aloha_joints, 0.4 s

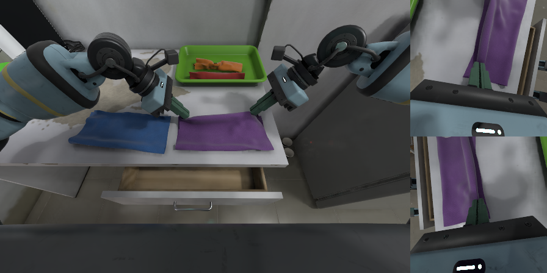R joints 126 51 -89 102 -66 65 -46, 534 -150 175, -3 57 -82, 100 5 -1, 2. L joints 111 39 -70 107 -86 70 -23, 523 60 173, 3 -57 -82, -100 -6 1, 2. Torso joints 240. Base. Head 0 57. Camera 233 0 498, 54 0 -84, 0 -100 0
[1.937, 0.676, -1.226, 1.862, -1.503, 1.228, -0.393, 0.02, 2.191, 0.885, -1.547, 1.785, -1.154, 1.138, -0.809, 0.02, 0.240, 0.000, 0.000, 0.000, -0.002, 1.001]

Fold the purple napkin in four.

[1.941, 0.685, -1.229, 1.890, -1.545, 1.215, -0.386, 0.04, 2.190, 0.900, -1.542, 1.807, -1.180, 1.111, -0.813, 0.03, 0.240, 0.000, 0.000, 0.000, -0.004, 0.999]
